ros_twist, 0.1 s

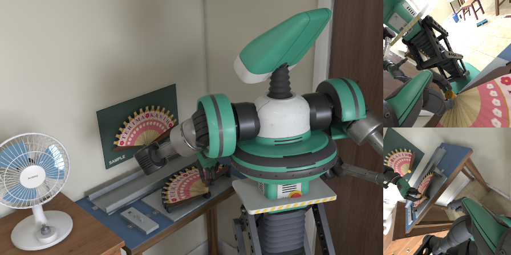R 180 -84 108, -17 96 -23, 85 2 -53, 96, tips 15 -12 123, 21 106 124, 4 106 125, -13 107 122, -28 104 102. L 342 174 75, -1 1 -100, 93 37 -1, 21, tips 15 -29 124, 24 -65 125, 6 -64 126, -10 -42 56, -22 -42 51. Base. Camera -1118 473 1015, 89 -16 -42, -20 -98 -6

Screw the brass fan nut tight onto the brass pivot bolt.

right_twist: {linear: {x: 0.000, y: 0.000, z: 0.000}, angular: {x: 0.00, y: 0.00, z: 0.00}}
right_gripper: {position: 0.096}
right_thumb: {thumb_x: 0.000, thumb_y: 0.000, thumb_z: 0.000}
right_index: {index_x: 0.000, index_y: 0.000, index_z: 0.000}
right_middle: {middle_x: 0.000, middle_y: 0.000, middle_z: 0.000}
right_ring: {ring_x: 0.000, ring_y: 0.000, ring_z: 0.000}
right_little: {little_x: 0.000, little_y: 0.000, little_z: 0.000}
left_twist: {linear: {x: 0.000, y: -0.003, z: 0.001}, angular: {x: 0.00, y: 0.00, z: 1.08}}
left_gripper: {position: 0.024}
left_thumb: {thumb_x: -0.001, thumb_y: 0.020, thumb_z: 0.002}
left_index: {index_x: 0.002, index_y: -0.019, index_z: 0.000}
left_middle: {middle_x: 0.000, middle_y: -0.015, middle_z: 0.001}
left_ring: {ring_x: 0.000, ring_y: 0.000, ring_z: 0.000}
left_little: {little_x: 0.000, little_y: 0.000, little_z: 0.000}
cmd_vel: {linear: {x: 0.000, y: 0.000}, angular: {z: 0.00}}
